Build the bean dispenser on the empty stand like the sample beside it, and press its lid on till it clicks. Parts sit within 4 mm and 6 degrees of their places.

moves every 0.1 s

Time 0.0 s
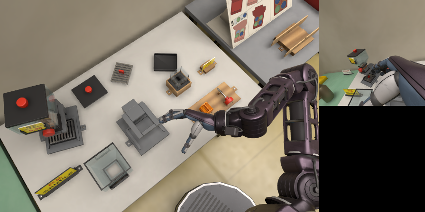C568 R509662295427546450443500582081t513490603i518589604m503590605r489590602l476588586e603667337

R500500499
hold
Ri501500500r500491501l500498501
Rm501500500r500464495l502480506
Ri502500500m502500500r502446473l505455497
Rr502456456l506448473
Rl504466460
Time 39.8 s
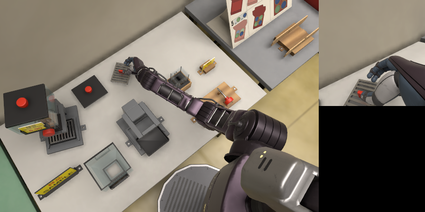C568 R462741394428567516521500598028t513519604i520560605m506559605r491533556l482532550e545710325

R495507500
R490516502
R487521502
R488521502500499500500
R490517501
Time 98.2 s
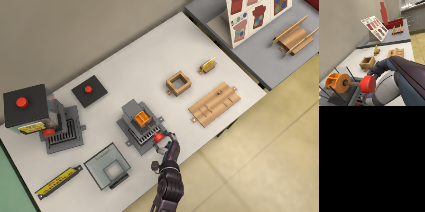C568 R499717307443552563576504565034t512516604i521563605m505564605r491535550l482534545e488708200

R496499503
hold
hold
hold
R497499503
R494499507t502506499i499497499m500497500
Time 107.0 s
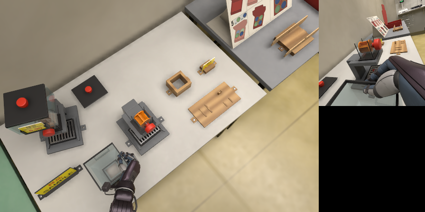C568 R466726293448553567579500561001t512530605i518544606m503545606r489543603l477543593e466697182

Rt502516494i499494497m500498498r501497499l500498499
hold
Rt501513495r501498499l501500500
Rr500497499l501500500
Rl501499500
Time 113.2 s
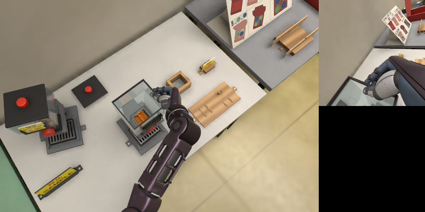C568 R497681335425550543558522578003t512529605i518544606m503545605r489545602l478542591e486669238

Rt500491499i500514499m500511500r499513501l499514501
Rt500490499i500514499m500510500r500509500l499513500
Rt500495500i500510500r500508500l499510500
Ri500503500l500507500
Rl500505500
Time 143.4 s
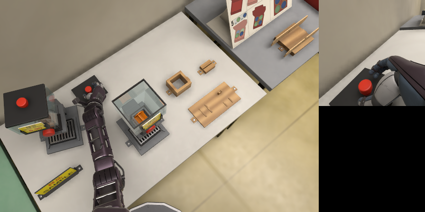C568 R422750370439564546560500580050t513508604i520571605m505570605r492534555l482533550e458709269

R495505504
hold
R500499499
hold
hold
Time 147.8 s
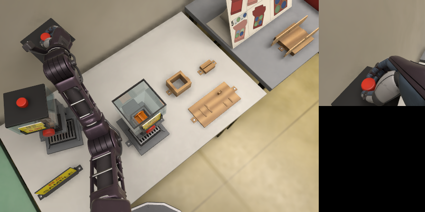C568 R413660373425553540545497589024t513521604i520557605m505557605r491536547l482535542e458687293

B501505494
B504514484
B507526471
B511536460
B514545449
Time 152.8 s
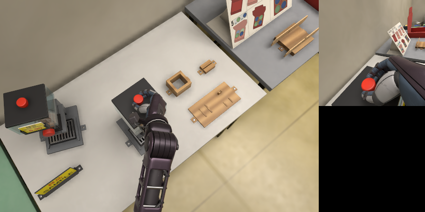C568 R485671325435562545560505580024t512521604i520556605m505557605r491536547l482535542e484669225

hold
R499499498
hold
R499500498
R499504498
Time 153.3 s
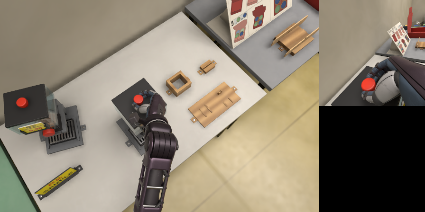C568 R485672325435562545560505580024t512521604i520556605m505557605r491536547l482535542e484670225

R500508498
R500511499
R499514499499500500500
R499518500
R499522500
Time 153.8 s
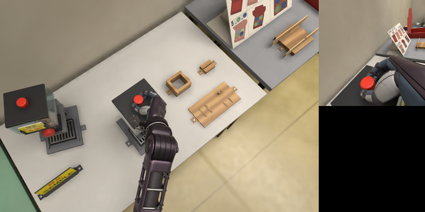C568 R485673324435560546560503580023t515521604i520557605m507556604r491536547l482535542e484671224

hold
R498521501
hold
hold
R498513502
R498506502
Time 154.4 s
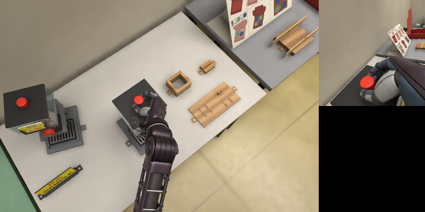C568 R485674324435560547560502580023t516521604i520558605m508556604r491536547l482535542e484671224

R498501502
R498496501
R498494500
R498493499
hold
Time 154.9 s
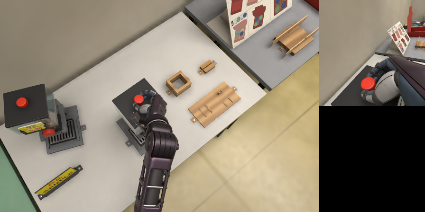C568 R485673325435562544560505580023t513521605i520557605m505556605r491536547l482535542e484670225

R499494497
hold
Rt502510498
hold
R500499498500501500500
R500500497500502500500
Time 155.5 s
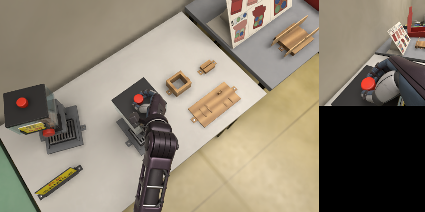C568 R485672325435562545560505580023t513521605i520557605m505556605r491536547l482535542e484669225

R500502497500503500500
R500503497
R500502498
hold
Rt503510498
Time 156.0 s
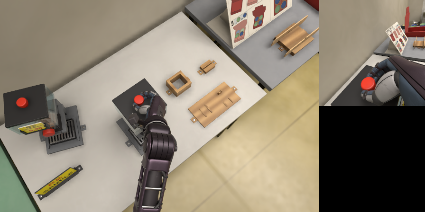C568 R485673324436562546562505578023t514521605i520557605m505556605r491536547l482535542e484671224

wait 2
Rt501505499i500497499m500498499
Rt499500500i499500500m499500500
Rt500498500i500502500m500502500
Rt500496500i500504500m500505500
Rt500490500i500511500m500512501r500500501l500499501
Rt499488500i500512500m500517501r500498505l500499503
Rt499491500i500509500m500517501r500499503l500498505
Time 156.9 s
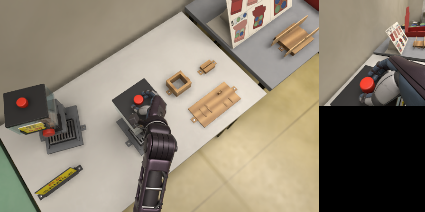C568 R485673324436562546562505578041t513512605i519567606m506565605r492536549l482534543e484671224

Rt499496500m499514500r500498505l500500504
Ri500501500r500499504l500500502
Rr500499504l500500501
R501497497m499502500r500500502l500500501
R506489494m499500501r500500501
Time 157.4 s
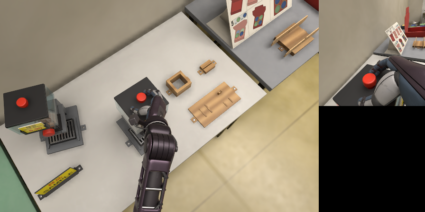C568 R486673324436562546562505578054t512508605i520571606m505577605r492534555l481534548e484671224

R511481490m500498501r500500501l500500501
R515476487m501494501l501499502
R516476486m501494500
R517477486
R516478486
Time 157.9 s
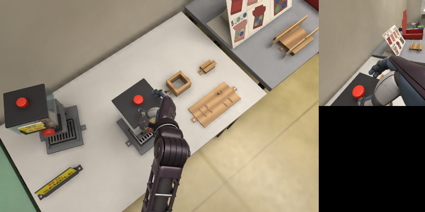C568 R492664319436562546562505578051t512508605i520571606m506572606r492534556l482533550e488668223

R517478486e514489495
R516479486e516488494
R516479487e517486493
R512484489e513489495
R505491494
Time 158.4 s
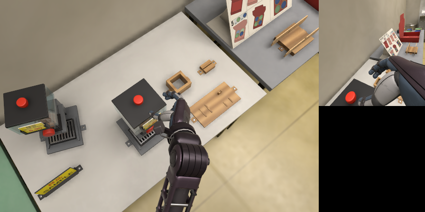C568 R501653313436562546562505578051t512508605i520571606m506571605r492534556l482533550e495663220

hold
hold
hold
hold
hold
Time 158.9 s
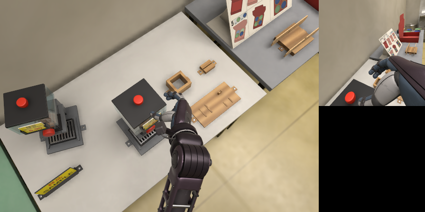C568 R501653313436562546562505578051t512508605i520571606m506571605r492534556l482533550e496663220

hold
R499500499
hold
hold
hold
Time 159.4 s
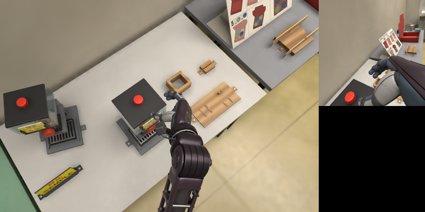C568 R501653313436562546562505578051t512508605i520571606m506571605r492534556l482533550e496663220

done
